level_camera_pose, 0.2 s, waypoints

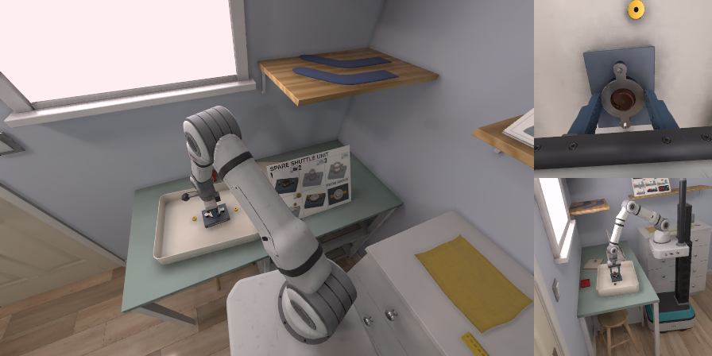R -251 769 484, 0 100 0, -38 0 93, 55. Base. Head -14 48. Camera 828, 0 74 67, 100 0 0
R437692371500600500462500593055 B500500500 E500500

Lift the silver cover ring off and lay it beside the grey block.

R437688371500600500462500593049
